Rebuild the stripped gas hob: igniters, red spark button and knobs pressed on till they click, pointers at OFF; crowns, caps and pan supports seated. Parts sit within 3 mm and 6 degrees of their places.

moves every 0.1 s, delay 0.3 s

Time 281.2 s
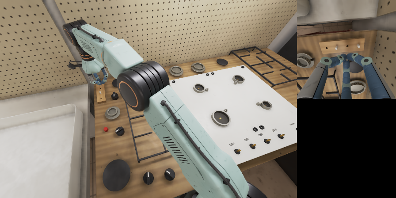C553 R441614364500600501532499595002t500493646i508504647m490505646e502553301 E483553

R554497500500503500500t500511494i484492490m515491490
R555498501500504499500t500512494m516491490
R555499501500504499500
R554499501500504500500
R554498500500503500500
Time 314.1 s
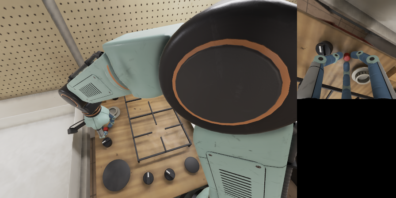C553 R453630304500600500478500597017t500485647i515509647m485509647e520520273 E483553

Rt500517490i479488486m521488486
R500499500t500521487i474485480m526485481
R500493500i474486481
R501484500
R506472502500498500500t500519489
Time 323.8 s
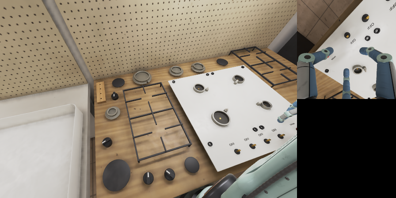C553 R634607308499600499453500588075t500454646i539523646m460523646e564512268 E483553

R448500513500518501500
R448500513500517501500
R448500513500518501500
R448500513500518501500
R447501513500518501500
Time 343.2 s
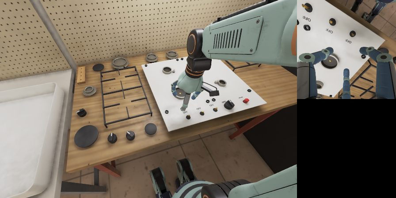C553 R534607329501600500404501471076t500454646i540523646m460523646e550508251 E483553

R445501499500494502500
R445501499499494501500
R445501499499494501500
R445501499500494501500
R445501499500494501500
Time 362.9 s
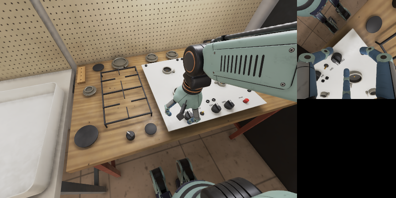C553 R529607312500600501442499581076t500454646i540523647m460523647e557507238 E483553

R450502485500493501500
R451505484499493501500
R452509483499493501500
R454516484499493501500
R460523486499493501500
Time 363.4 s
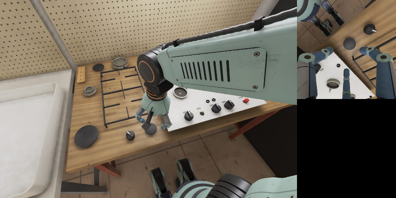C553 R502607304501600501432500573076t500454646i540523647m460523647e558508249 E483553

R474526490499494501500
R488525495499496501500
R497515498
hold
R500501500
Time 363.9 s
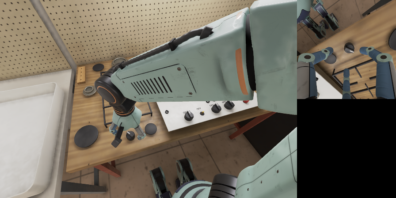C553 R483617297501600500423500564076t500454646i540523647m460523647e547510260 E483553

hold
hold
hold
R499510501t500512500i489494500m510494500
R498519501
R498521501t500512500i489494500m510494500
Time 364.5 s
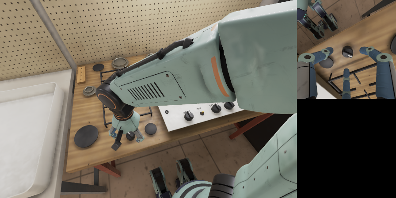C553 R482620297500600500423500564076t500454646i540523647m460523647e546510260 E483553

R499518501t500512500i489494500m511494500
R500512501t500512500i489494500m511494500
R500507500t500512500i489494500m511494500
Rt500504499i494497498m505497498
Rt500514493i481489489m519489490
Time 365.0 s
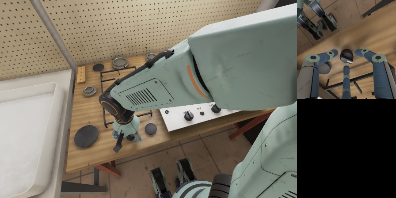C553 R482629297500600500423500564045t500471647i526515647m473516647e541511264 E483553

Rt500527484i466481475m533480476
Rt500534478i460477466m540477467
R500499500t500533479i461478467
R500493500t500532480i461478468
R501485501
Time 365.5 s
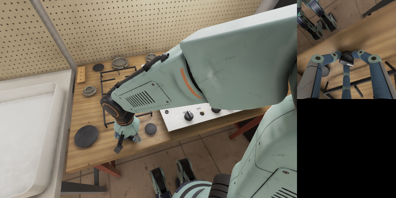C553 R482630297500600500423500564030t500478645i520511645m479512645e540512264 E483553

R506475504500503500500m539476468
R512468509500506500500
R522467516500509500500
R532471522500510500500
R539479526500510499500
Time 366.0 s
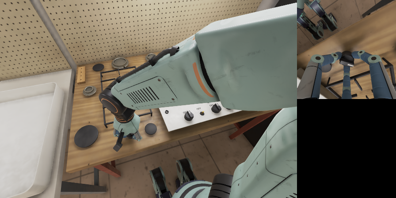C553 R484620299500600500426500567030t500479645i520512645m479513645e547510260 E483553

R542486527500510499500
R545492525501511499500
R547495523501511499500
R550497520500510499500
R550497517500510499500
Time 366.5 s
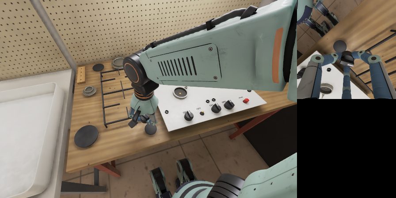C553 R505609312499600500440500580030t500479645i520512645m479513645e554508251 E483553

R551497512500510499500
R552497509501510499500
R553497505501511499500
R553497502500511499500
R553498500500510499500
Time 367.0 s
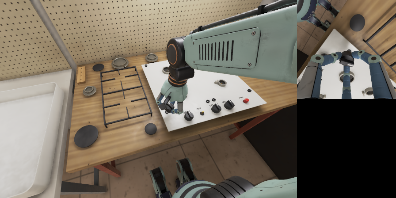C553 R532607321499600500456500590030t500479645i520512645m479513645e552507244 E483553

R551498498500510498500
R541498497500508498500
R530499497500505499500
R517500499500503499500
hold
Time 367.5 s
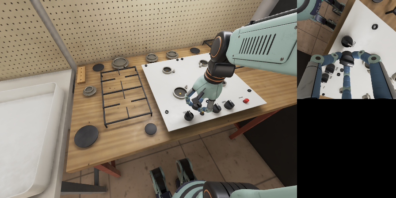C553 R557605321499600500473500596030t500479645i520512645m479513645e546508242 E483553

hold
hold
R500510500500504499500
R500520500500507499500
R500522499501506500500
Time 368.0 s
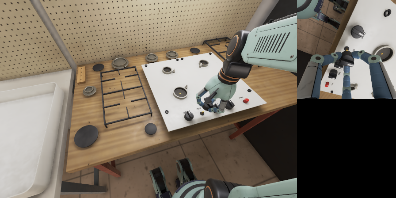C553 R563605320500600500476500597030t500479645i520512645m479513645e545508242 E483553

R500518499501504500500
R500514499
R500510500
R500506500
hold
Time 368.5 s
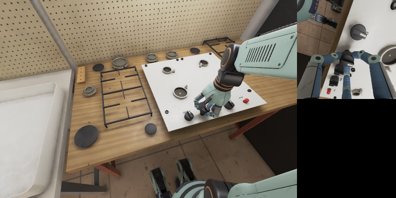C553 R563615320501600501484499599030t500479645i520512645m479513645e546508247 E483553

hold
hold
R500504500
R500508500
R500509500
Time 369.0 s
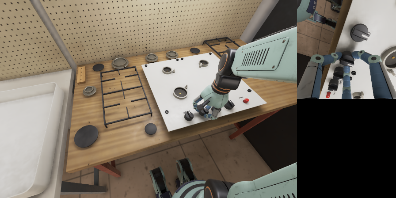C553 R563616320501600501484499599030t500479645i520512645m479513645e546508247 E483553

R500509500
R500512500
R500513500
R500508500
R500502500
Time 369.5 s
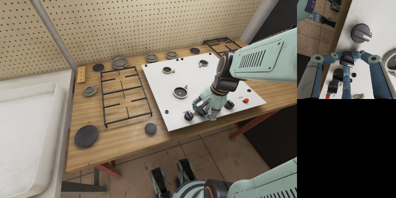C553 R563619321501600502484499599029t500479644i520512645m479513645e547508250 E483553

R500501500
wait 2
R500501500t500517492i478487488m523487488
Rt500499500i499500500m501500500
R500500500t500498500i501501500m499501500
R500500500t500496500i503502500m497502500
R500499500t500490500i509505500m491504500
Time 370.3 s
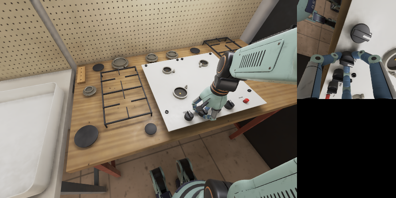C553 R563619321501600501484499599033t500477645i521512646m478514646e546508249 E483553

R500496500t500474501i522513500m478512500
R497487500t500475501i523513500m478512500
R491479501500499500500i516509500m485508500
R476477502500498500500t500493500i507504500m494503500
R461480504500497501500
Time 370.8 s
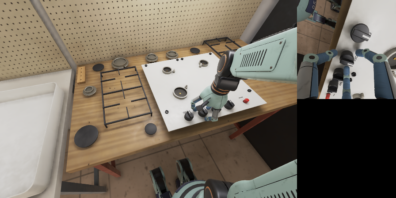C553 R562616320501600501484499599074t500455646i538523646m461523646e546508247 E483553

R452487504499497501500
R448493504499497500500
R447497504500497501500
R446499504500497501500
R447501503500497501500
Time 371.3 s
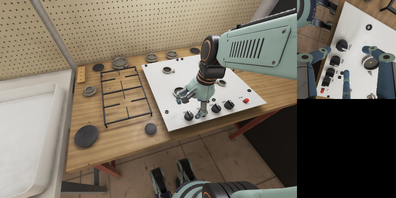C553 R539607322501600501479500598088t500448646i545526646m455526646e550507243 E483553

R446501503500497501500
R446501502500497501500
R445501501499496501500
R446501500499496501500
R447501500500497501500
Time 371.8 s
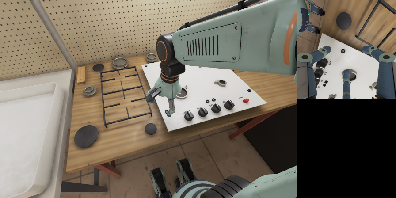C553 R513607323501600501474499597088t500448646i545526646m455526646e551508253 E483553

R446501500500497502500
R446501499500497501500
R446501498500497501500
R445501497500497501500
R446501496499496501500
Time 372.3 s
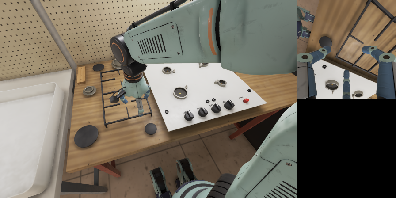C553 R484607323501600501468500595088t500448646i545526646m455526646e541512266 E483553

R446501496499496501500
R447503496500497501500
R448506495500497501500
R450513495500497501500
R456519496500497501500
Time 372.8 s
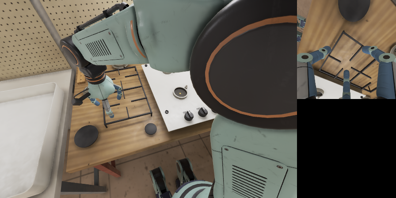C553 R451607320501600500462500593088t500448646i545526646m455526646e524519275 E483553

R470523497
R484523498500498501500
R494514500
hold
R501500500
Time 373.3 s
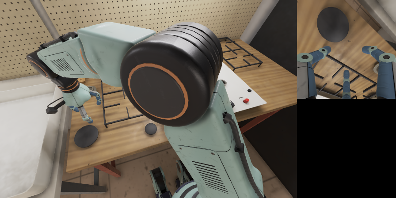C553 R435617318501600500458500591088t500448646i545526646m455526646e509529279 E483553

hold
B501500500
B508501500
B522502499
B537503499
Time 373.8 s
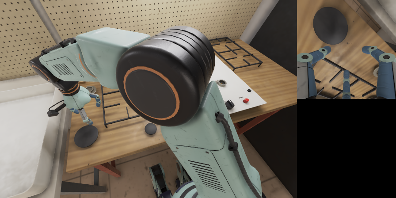C553 R434618318500600500458500591088t500448646i545526646m455526646e508529279 E483553

B549504499
B556505498
B558506498
B555506498
B548505499
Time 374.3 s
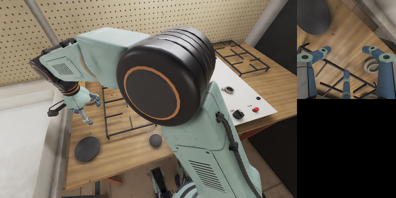C553 R434618318500600500458500591088t500448646i545526646m455526646e510529276 E483553

B537503499
B522502499
hold
hold
hold
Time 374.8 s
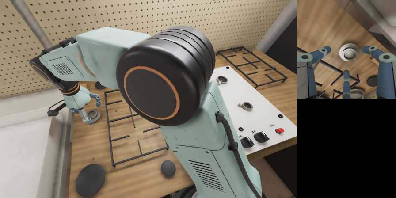C553 R435618318500600500458500591088t500448646i545526646m455526646e508529279 E483553

hold
hold
hold
hold
R499509503t500509500i493495500m507496500
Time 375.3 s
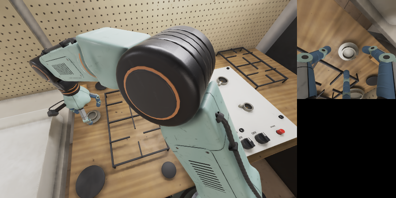C553 R434618318500600500458500591088t500448646i545526646m455526646e508529279 E483553

R497517506t500512500i489494500m511494500
R497519506t500512500i489494500m511494500
R498515504t500512500i490494500m510494500
R500510501t500511500i490494500m510494500
R500505500t500511500i490494500m510494500
R500502500t500511500i490494500m510494500
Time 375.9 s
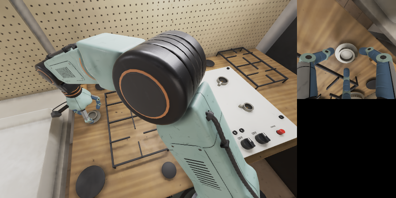C553 R434625320500600500458500591062t500461646i534520646m466520646e506532281 E483553

Rt500498500i490494500m504498500
Rt500503499i496498499m505496498
Rt500512495i486492493m516490493
Rt500523491i478488488m525486487
Rt500524490i475486486m527485485
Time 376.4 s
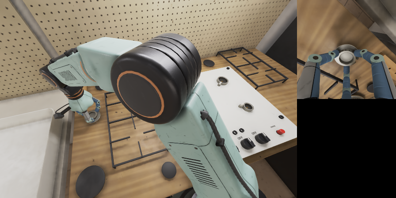C553 R433626320500600500458500591045t500468647i525514647m473516647e505533282 E483553

R500496500t500522491m526484486
R500489500
R503479500500499500500
R508467500500496500500
R519462501500494500500
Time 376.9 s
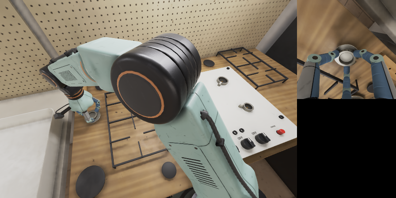C553 R434625320500600500458500591042t500471646i525514646m475515646e506532281 E483553

R532465501500493500500
R543473502500493500500
R550482503500493500500
R553490503500492499500
R554496502500492499500
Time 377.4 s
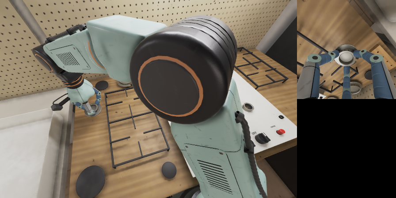C553 R444609321499600500450500586042t500471646i525514646m475515646e519522277 E483553

R554499502500493499500m524483487
R555500502500493499500
R554500502500492499500
R554499503500492499500
R555499503500493499500
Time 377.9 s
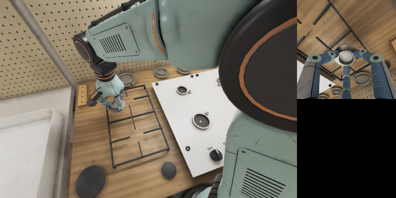C553 R476605322499600500437500578042t500471646i524514646m474515646e538513268 E483553

R554500503500493499500
R554500502500493499500
R554500502500493499500
R554500503500493499500
R553500504500492499500
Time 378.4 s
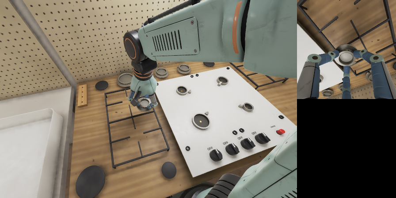C553 R506605324499600500427499568042t500471646i524514646m474515646e550509256 E483553

R554500504500492499500
R555499503500493499500
R554499503500493499500
R555500503500493499500
R555500504500493499500
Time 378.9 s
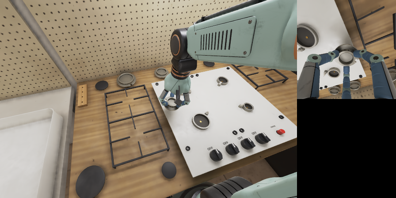C553 R532605326499600500418499558042t500471646i524514646m474515646e550508247 E483553

R555500504500492498500
R555500504500492498500
R554500504500493499500
R555500504500493499500m524482487
R556499504500492499500
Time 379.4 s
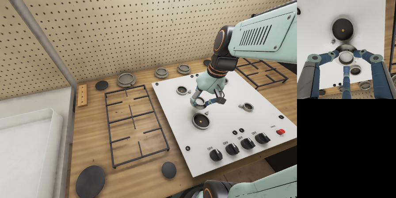C553 R565605327499600500410499544042t500471646i524514646m474515646e546508250 E483553

R555500503500493499500
R555500503500493498500
R556500504500492498500
R555501504500492499500
R549502503500494499500
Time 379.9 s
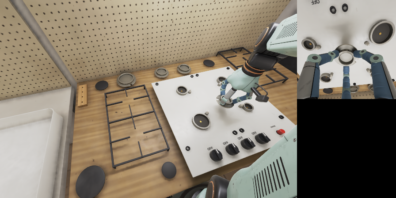C553 R594605329499600500405499532042t500471646i524514646m474514646e550510261 E483553

R538502503500496499500
R524501502500497499500
R511501501
hold
hold
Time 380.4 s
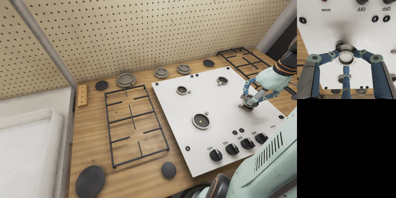C553 R616606330499600500402499522042t500471646i524514646m474514646e560513271 E483553

hold
R501508499501504499500
R502515498501507498500
R502515498500506499500
R501511499i477485487
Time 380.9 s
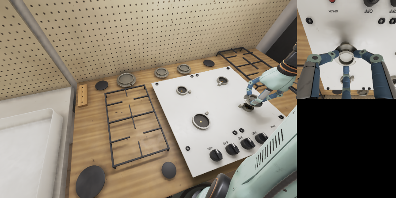C553 R617607330501600500403501523042t500471646i524514646m474514646e560513272 E483553

R500509499500501500500
R499508499
R500508500
R500510500i479487489m525485487
R500510500i480488491
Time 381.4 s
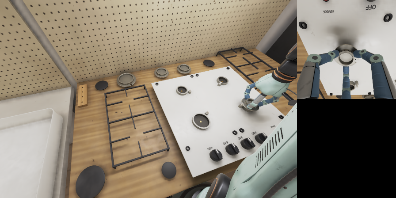C553 R618613330501600500404501529042t500470647i523513645m473513646e561514273 E483553

Ri478488490m527488487
hold
hold
R500503501
R500498501
R500493501
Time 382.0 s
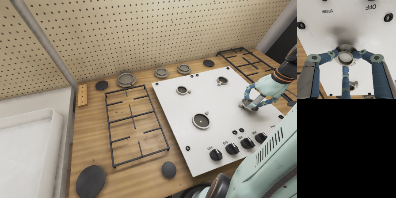C553 R618613330501600501404500529042t500469647i522512642m473512645e562514274 E483553

R499490500t500522491i474487487m524484487
R500493499
R500497500
hold
Rt500521491i473487486m524483487
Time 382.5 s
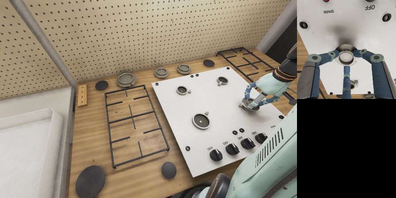C553 R618611330501600500404501529042t500470646i525513645m475515645e561513272 E483553

R500500500
R501503499500501499500
R501507498
R500508499499501499500
R500508500499501498500
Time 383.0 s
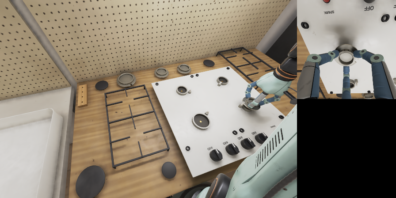C553 R618611330502600500404502530042t500470646i524514645m474514646e561513272 E483553

R500508500500501498500
R499507500500501499500
R500504500
hold
hold
